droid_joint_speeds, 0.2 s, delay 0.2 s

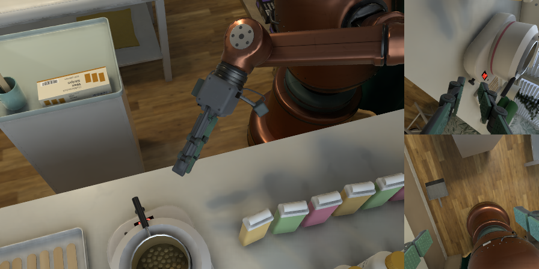R joints 155 38 -101 66 -38 101 -122, 506 69 215, 0 0 -100, 0 -100 0, 138. L joints 0 134 17 117 71 -64 11, 699 508 101, 61 50 -61, 41 46 79, 27. Torso joints 172. Camera 760 848 752, -15 -51 -85, -96 27 0

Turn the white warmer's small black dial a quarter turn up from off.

[0.00, 0.00, 0.00, 0.00, 0.00, 0.00, 0.00, 0.00, -0.47, -0.11, -0.06, -0.10, -1.22, 0.30, 0.33, 0.80, 0.000]
